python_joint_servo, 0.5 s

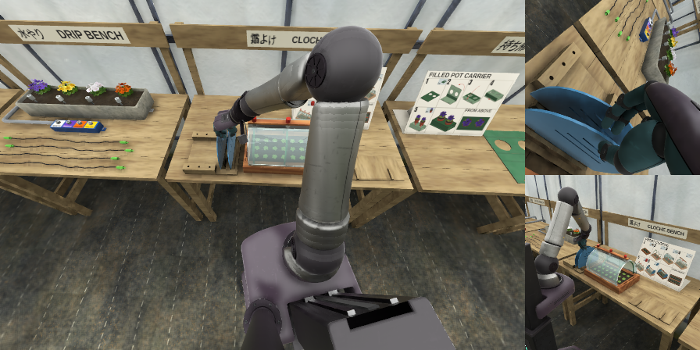R joints 8 31 22 103 47 23 -115, 568 164 197, 33 -8 -94, 24 97 0, 14, tips 15 33 124, 24 61 125, 6 62 125, -10 40 66, -21 39 59. Torso joints 737. Base. Camera 8 140 787, 50 -11 -86, -21 -98 0
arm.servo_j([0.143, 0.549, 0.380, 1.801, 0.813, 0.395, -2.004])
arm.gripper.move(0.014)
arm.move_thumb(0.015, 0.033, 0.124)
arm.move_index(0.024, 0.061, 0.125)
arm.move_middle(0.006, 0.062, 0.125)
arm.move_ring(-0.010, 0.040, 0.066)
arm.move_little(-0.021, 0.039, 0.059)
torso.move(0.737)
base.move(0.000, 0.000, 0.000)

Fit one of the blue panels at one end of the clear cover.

arm.servo_j([0.162, 0.577, 0.406, 1.810, 0.831, 0.362, -2.042])
arm.gripper.move(0.009)
arm.move_thumb(0.015, 0.037, 0.124)
arm.move_index(0.024, 0.059, 0.125)
arm.move_middle(0.006, 0.057, 0.125)
arm.move_little(-0.021, 0.039, 0.060)
